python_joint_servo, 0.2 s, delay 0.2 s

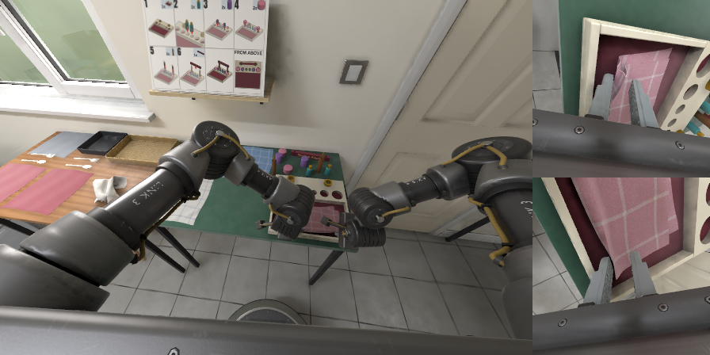R joints 85 31 -127 128 -65 -54 100, 436 -254 817, 46 -5 -89, 88 -9 46, 24. L joints 85 -15 -120 97 -70 -35 108, 454 -54 816, 46 -5 -89, 88 -10 46, 22. Torso joints 753. Base. Head 3 49. Camera 128 4 1446, 66 3 -75, 5 -100 0
right.servo_j([1.482, 0.547, -2.216, 2.236, -1.129, -0.946, 1.746])
right.gripper.move(0.024)
left.servo_j([1.478, -0.258, -2.096, 1.697, -1.230, -0.608, 1.888])
left.gripper.move(0.022)
torso.move(0.753)
base.move(0.000, 0.000, 0.000)
head.move(0.050, 0.849)

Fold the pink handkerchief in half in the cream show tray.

right.servo_j([1.508, 0.528, -2.226, 2.276, -1.178, -0.939, 1.827])
left.servo_j([1.495, -0.260, -2.078, 1.727, -1.261, -0.599, 1.922])
left.gripper.move(0.025)
